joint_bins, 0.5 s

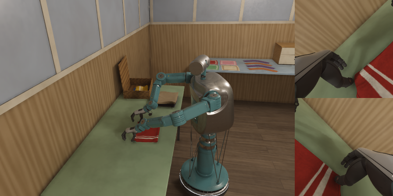R joints 100 17 -124 89 33 -65 114, 628 -111 23, 24 -5 -97, 95 -20 25, 40, tips 16 19 125, 21 74 126, 4 75 125. L joints 93 28 -113 70 40 -26 69, 697 153 22, 23 -7 -97, -94 26 -24, 40, tips 16 -19 125, 21 -74 125, 4 -75 125. Torso joints 254. Base. Camera 623 1562 1040, -5 -90 -43, -100 8 -3

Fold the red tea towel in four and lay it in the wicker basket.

130 130 129 130 130 130 125 86 128 136 127 128 123 127 128 126 127 133 128 125 130 138 128 123 113 130 127 128 128 128 128 128 128 128 128 128 128 128
